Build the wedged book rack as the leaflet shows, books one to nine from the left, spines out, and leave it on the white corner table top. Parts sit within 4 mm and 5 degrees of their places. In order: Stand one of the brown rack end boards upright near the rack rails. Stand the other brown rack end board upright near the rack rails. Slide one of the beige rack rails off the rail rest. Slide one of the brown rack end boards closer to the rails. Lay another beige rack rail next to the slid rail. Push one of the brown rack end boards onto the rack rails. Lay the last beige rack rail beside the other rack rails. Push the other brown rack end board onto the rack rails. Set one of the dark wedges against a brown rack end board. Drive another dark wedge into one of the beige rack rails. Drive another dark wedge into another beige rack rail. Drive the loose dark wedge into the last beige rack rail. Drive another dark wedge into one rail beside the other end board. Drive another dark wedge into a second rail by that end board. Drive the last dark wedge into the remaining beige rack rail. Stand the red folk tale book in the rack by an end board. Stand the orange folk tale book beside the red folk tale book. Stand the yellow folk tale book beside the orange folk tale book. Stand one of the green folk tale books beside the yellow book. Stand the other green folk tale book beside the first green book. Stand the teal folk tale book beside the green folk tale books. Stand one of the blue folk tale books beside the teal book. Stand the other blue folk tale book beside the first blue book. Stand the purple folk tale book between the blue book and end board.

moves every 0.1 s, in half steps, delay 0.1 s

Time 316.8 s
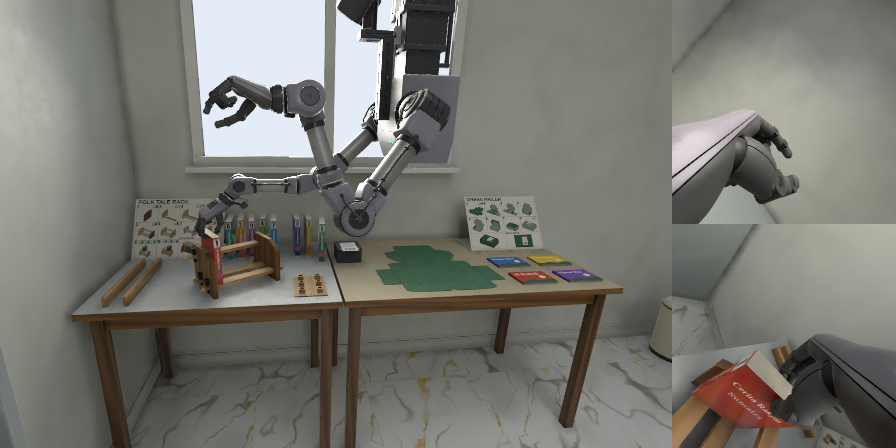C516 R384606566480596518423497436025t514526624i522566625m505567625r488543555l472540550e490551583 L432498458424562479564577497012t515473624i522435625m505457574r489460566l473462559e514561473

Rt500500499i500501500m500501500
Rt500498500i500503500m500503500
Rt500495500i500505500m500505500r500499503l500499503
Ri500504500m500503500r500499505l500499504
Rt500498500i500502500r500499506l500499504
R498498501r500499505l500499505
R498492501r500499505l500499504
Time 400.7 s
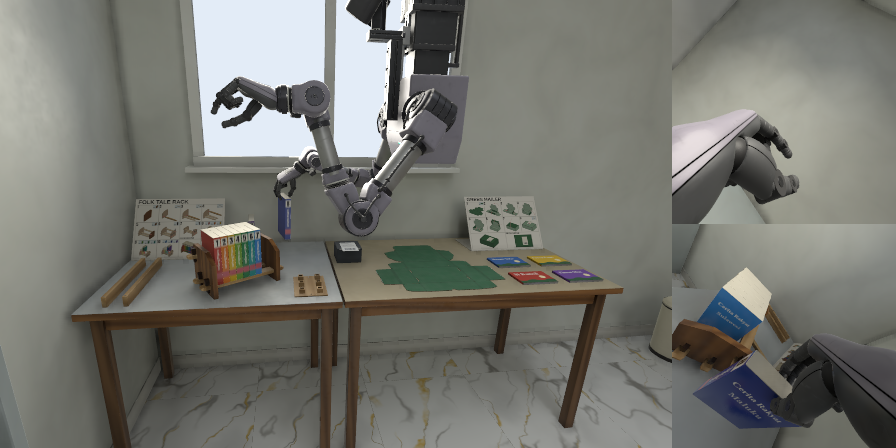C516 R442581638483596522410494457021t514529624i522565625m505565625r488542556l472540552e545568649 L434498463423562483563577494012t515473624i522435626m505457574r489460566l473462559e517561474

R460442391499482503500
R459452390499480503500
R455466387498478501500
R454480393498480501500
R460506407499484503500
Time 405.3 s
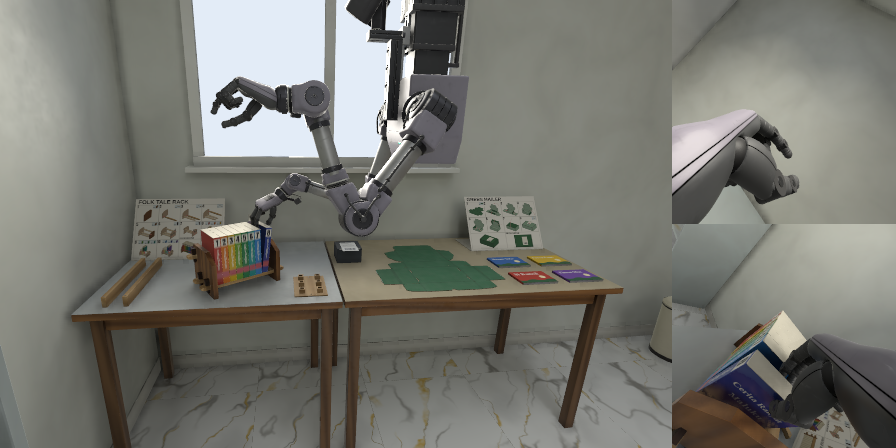C516 R426606601470595509424482438030t515524625i522569626m505570625r488542556l472541551e536577607 L434498463423562483563577494012t515473624i522435626m505457574r489460566l473462559e518561474

Rt500497500m500504500r500497507l500499504
Rm500502500r500499506l500499505
R500500500499500498500r500500504l500499504
Ri500499500r500500503l500499504
R495496496l500499503
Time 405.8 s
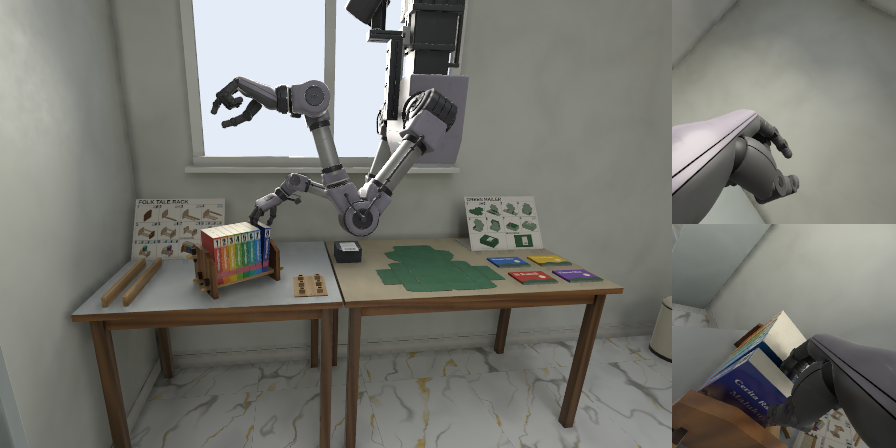C516 R426605601471595508424482438037t515521625i523573626m505573625r489540565l473539558e536577608 L434498463423562483563577494012t515473624i522435625m505457574r489460566l473462559e518561474

R492490493
R491486492l500499501
R491486492
R492486493
R493484495i500501499m500500501
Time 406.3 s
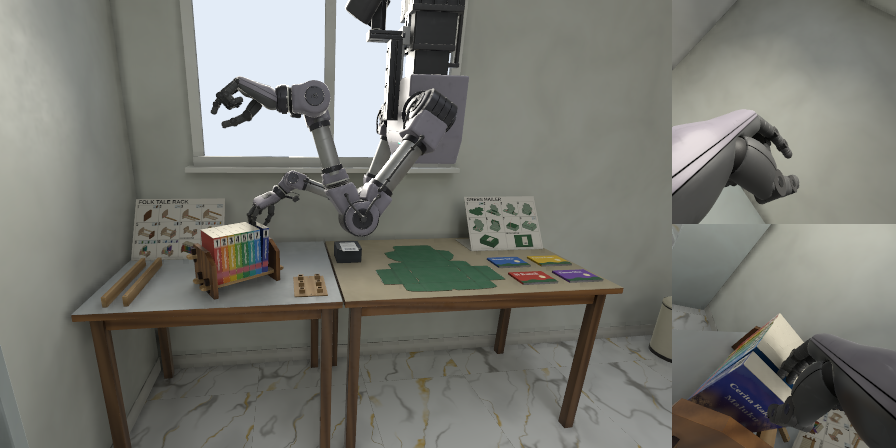C516 R424602600471595508424482438036t515521625i523570626m505574625r489540566l473537560e533576606 L434498463423562483563577494012t515473624i522435625m505457574r489460566l473462559e518561474

R493470500i500503500m500498500
R491460512500504500500i500503500
R481478550501508497500i500501500
R469500590501512495500
R462512614501516495500
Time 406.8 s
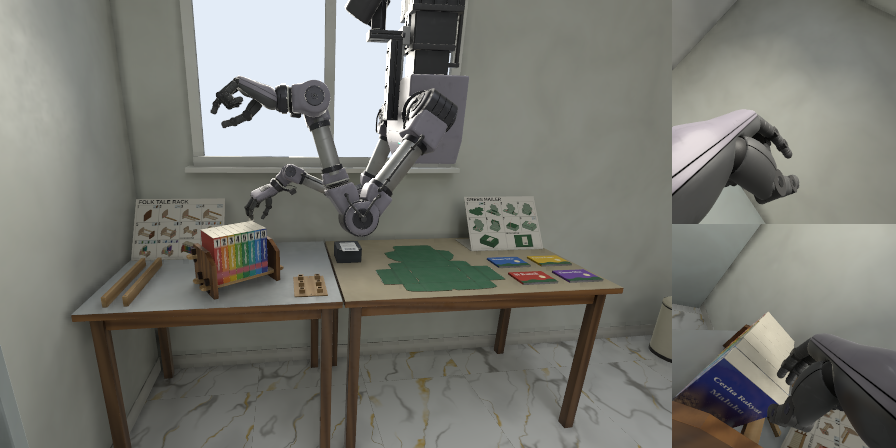C516 R419597610473596510420484442036t515521625i523572625m505572625r489540566l473537560e528574614 L434498463423562483563577494012t515473624i522435626m505457574r489460566l473462559e518561474

R460516618501520495500
R460520618501520495500
R458520619503522494500
R457524617503522494500
R458526615503524494500
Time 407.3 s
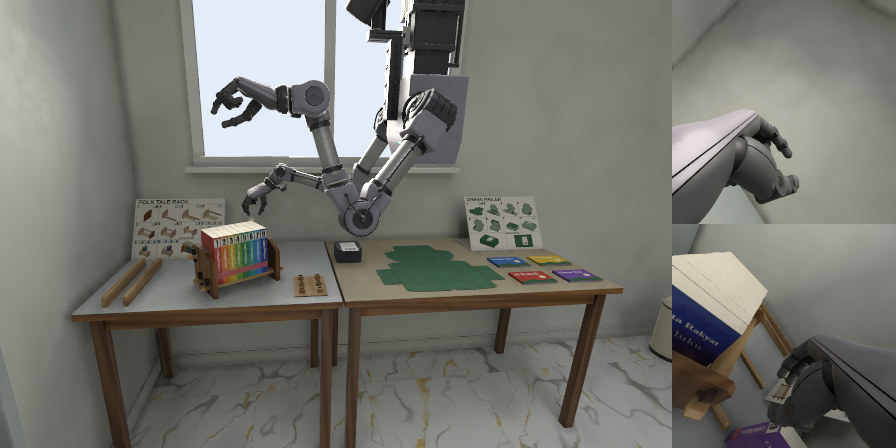C516 R408602642482597516410490458036t515521625i523572625m505572625r489540566l473537560e517565632 L434498463423562483563577494012t515473624i522435625m505457574r489460566l473462559e518561474

R460528611503524494500
R464530602503524494500
R473526578503520494500
R484516548502512496500
R491510524503506498500
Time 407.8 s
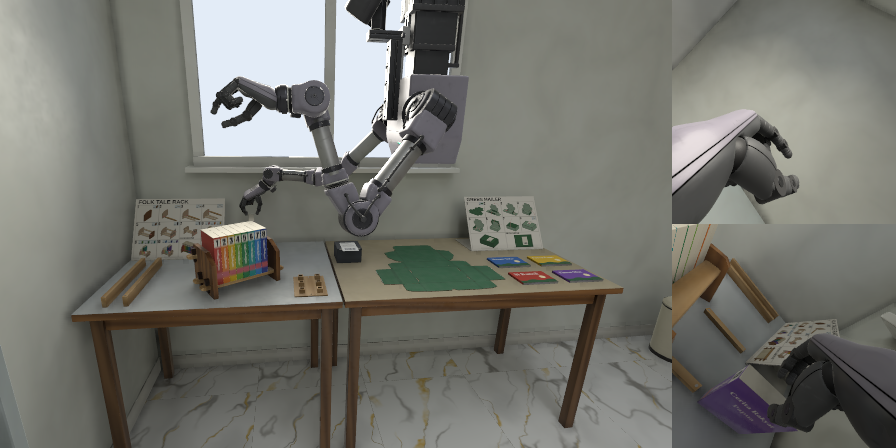C516 R400609666491598519403496476036t515521625i523572625m505572625r489540566l473537560e502553637 L434498463423562483563577494012t515473624i522435625m505457574r489460566l473462559e518561474

hold
hold
hold
hold
R500516500
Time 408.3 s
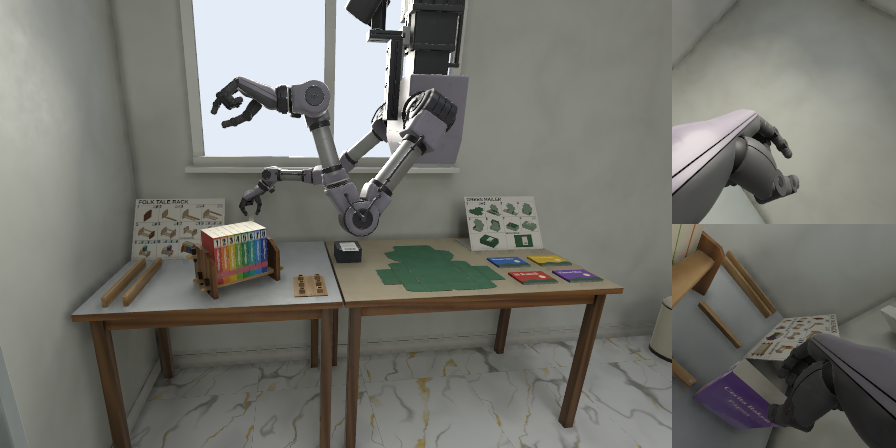C516 R400609667492597521403497476036t515521625i523572625m505572625r489540566l473537560e501552636 L434498463423562483563577494012t515473624i522435626m505457574r489460566l473462559e518561474

R499530498501500502500
R501532497
R501528497
R500516500
hold
